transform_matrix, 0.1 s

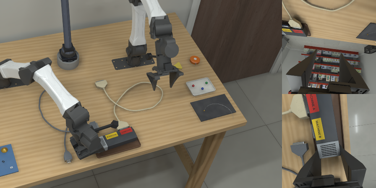R 489 13 827, -4 33 -94, 99 12 0, 56. L 372 299 973, 59 1 -81, 1 100 2, 70. Camera 1477 -368 2391, -58 30 -76, 32 94 13
right matrix: -0.117 0.992 -0.043 0.489 0.937 0.124 0.327 0.013 0.330 -0.002 -0.944 0.827; gripper: 0.056
left matrix: -0.809 0.014 0.587 0.372 0.024 1.000 0.009 0.299 -0.587 0.021 -0.809 0.973; gripper: 0.070

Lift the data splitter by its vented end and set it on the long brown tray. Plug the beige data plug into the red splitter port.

right matrix: -0.118 0.992 -0.039 0.491 0.937 0.124 0.327 0.014 0.329 0.002 -0.944 0.823; gripper: 0.046
left matrix: -0.809 0.014 0.587 0.372 0.024 1.000 0.009 0.299 -0.587 0.021 -0.810 0.973
